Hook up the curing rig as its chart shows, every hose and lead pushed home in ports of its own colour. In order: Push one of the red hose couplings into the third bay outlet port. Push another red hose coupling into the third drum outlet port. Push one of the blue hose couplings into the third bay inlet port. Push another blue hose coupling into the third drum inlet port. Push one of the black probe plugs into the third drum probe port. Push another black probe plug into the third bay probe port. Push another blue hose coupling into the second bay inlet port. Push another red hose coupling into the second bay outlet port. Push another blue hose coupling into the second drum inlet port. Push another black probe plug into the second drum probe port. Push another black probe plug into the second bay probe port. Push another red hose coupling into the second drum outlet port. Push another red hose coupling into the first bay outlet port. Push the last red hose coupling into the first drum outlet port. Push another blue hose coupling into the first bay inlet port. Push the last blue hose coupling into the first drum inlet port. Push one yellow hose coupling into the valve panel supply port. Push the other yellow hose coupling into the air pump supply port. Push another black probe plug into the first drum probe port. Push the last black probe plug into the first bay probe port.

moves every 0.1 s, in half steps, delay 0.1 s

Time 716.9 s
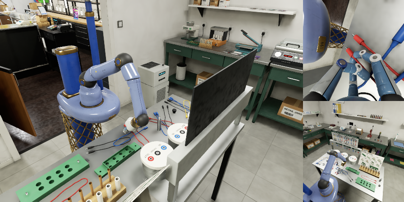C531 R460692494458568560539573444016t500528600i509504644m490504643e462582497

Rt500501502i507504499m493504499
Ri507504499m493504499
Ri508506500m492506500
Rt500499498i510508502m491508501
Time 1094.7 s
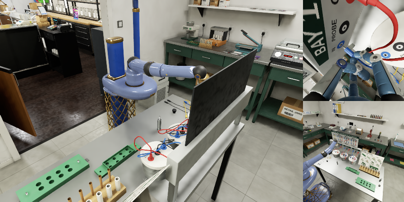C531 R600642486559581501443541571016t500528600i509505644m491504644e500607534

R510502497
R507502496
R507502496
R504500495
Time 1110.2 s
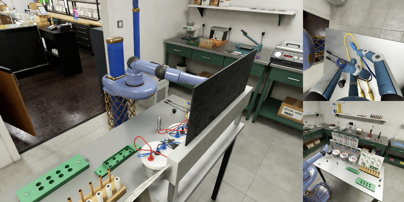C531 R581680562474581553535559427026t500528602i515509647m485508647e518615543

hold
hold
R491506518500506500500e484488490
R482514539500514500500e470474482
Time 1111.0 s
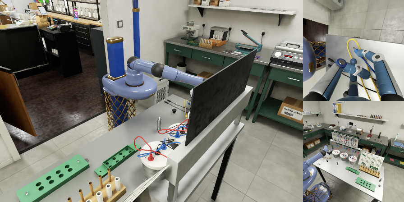C531 R576684572481581555526558423026t500528602i515509647m485508647e510610538

R486520530
R495524512
R500522500500502500500
R499516498
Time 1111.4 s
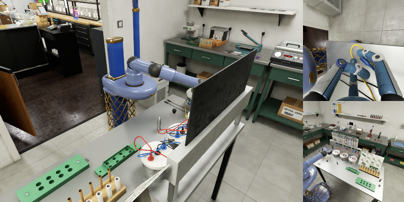C531 R574689577484581557521559422026t500528602i515509647m485508647e508611537

R500510500
R500506500
hold
hold
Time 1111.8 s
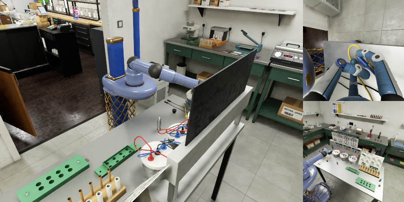C531 R574690577485581557521559422025t500528602i515508646m485508647e508612536

hold
Ri503503500m497502500
hold
Rm497502500
Rm495503500
Rm494505501
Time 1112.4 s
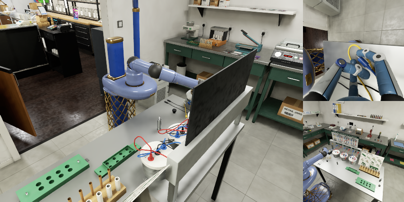C531 R574691577485581557521559422028t500528602i516508646m483509646e508612536

Ri502502501m494505501
Rm495505502
R500502500m496505503
Rm498504503
Rm500504503
Rm501504503
Rm502504502
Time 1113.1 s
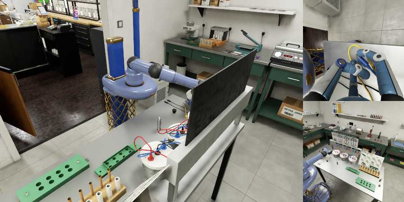C531 R574690577485581557521559422030t500528602i517509646m482510647e508611536

hold
R503502501m501505500
R505500502m499507500
R507500501m498507499
R506500499m497507499
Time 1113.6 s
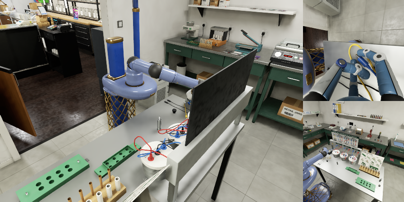C531 R575690577485581557521559422029t500528602i517510646m483511647e508612537

R507502496m496505499
R507502492m496502500
R506502486m496498502
R504500482m499495502
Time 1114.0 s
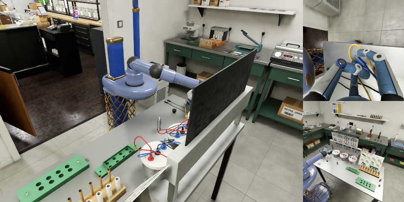C531 R576690576485581557521559422032t500528602i517509646m481514645e509612537

R504500482m504492501
R505500479m506495501
R505500479m503500500
R503500480m500503500
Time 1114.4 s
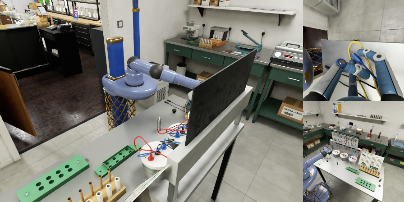C531 R577690571485581557521559422028t500528602i517509646m483506647e510613537

R502500483m499504499
R503500485
R503500489m499501500
R503500492
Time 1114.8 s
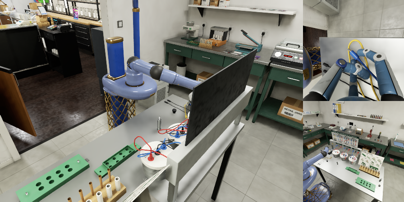C531 R578690568485581557521559422029t500528602i517509646m482510646e510614537

R500500496
hold
hold
hold
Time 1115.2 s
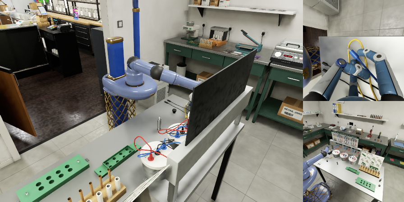C531 R578690567485581557521559422030t500528602i518509646m482510647e510614537

hold
hold
hold
hold
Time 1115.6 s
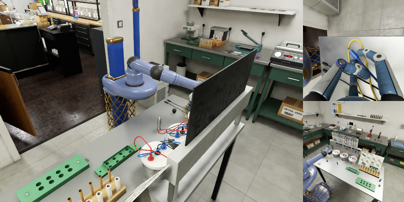C531 R578690567485581557521559422030t500528602i518509646m482510647e510614537

R503500494
R505500488
R504500487
R503498489
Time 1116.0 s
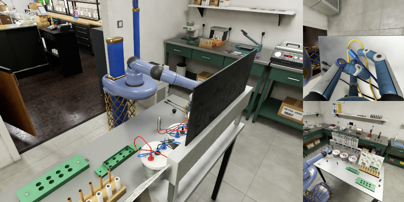C531 R579690566485581557521559422030t500528602i518509646m482510647e511615538

hold
hold
hold
hold
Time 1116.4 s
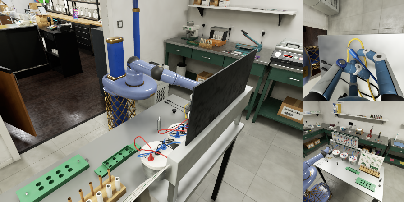C531 R579690564485581557521559422030t500528602i518510646m482510647e511615538

hold
hold
hold
hold
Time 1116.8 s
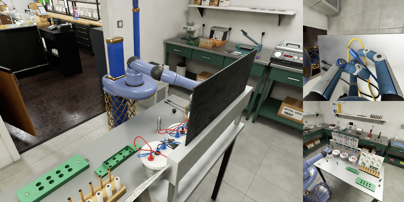C531 R579690564485581557521559422030t500528602i518510646m482510647e511615538

hold
hold
Ri497499500m503498500
Ri486493494m514492494
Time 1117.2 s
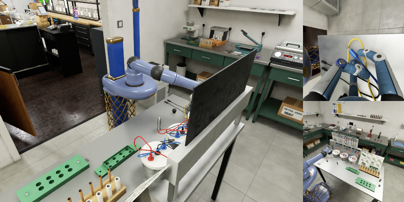C531 R579690565485581557521559422030t500528602i517509646m482510647e511615538

Ri485492492m515491492
Ri485491491m515492491
Ri485493490m516494490
Rm516497491
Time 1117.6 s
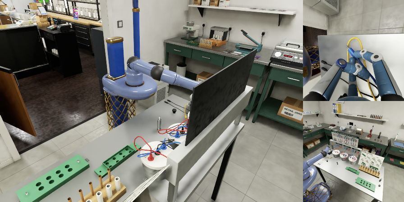C531 R579690564485581557521559422017t500528602i511502643m489501643e511615538

Ri485497491
Rt500500498m515500492
Ri484497491
hold
hold
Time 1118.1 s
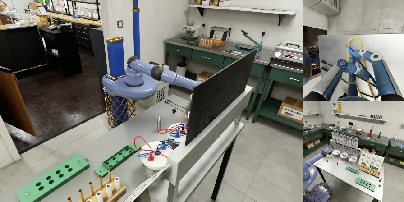C531 R579690565485581557521559422017t500528600i511502643m489500643e511615538

Ri502502498m496503499
Rt500500501i507504499m493504499
Ri507504499m493504499
Rt500500502i509506501m492506501
Ri502504503m498504503
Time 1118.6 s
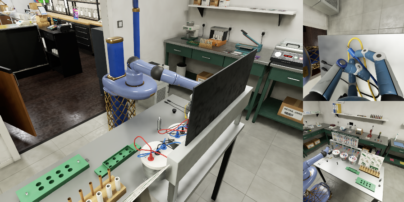C531 R579690565485581557521559422026t500528601i516506642m483504641e511615538

Ri497501503m503502503
Rt500500498m505500502
Ri497500502m503501502
Rm501501502
